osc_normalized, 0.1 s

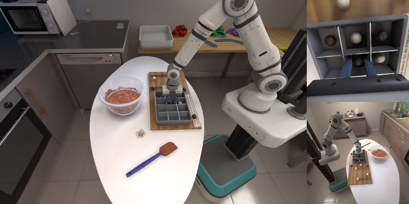R 424 -257 38, -1 1 -100, -92 40 1, 31. Base. Camera 818 307 688, -32 -65 -69, -90 44 1

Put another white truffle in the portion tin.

[0.000, 0.000, 0.032, 0.000, 0.000, 0.000, 0.43, 0.000, 0.000, 0.000]
